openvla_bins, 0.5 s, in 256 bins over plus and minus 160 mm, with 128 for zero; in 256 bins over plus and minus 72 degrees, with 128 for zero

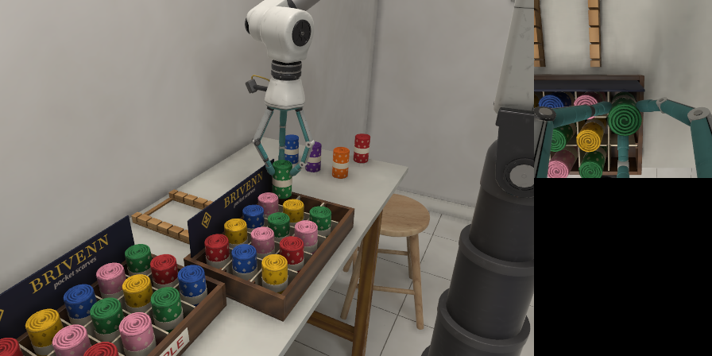R 32 -22 922, -3 88 48, 88 -21 43, 38, tips 0 -23 199, 23 13 199, -23 14 199. Base. Camera 531, -2 -89 -46

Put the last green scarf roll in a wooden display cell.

128 161 145 128 129 127 34 128 128 128 128 128 128 128 128 128 128 128 128
